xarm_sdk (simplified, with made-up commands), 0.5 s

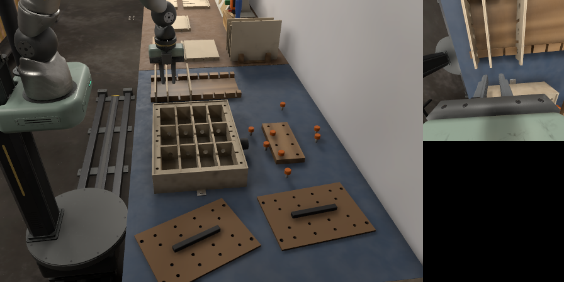R 417 35 866, 0 0 -100, 100 -2 0, 24. Base. Camera 397 -1096 1458, 12 79 -60, 99 -14 1
arm.set_servo_cartesian([417.3, 35.0, 866.4, 179.9, 0.2, 88.7])
arm.set_gripper_position(188)
base.move(0.0, 0.0, 0.0)

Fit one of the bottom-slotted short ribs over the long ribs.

arm.set_servo_cartesian([413.6, 127.0, 855.7, 180.0, 0.0, 88.7])
base.move(0.0, 0.2, 0.0)
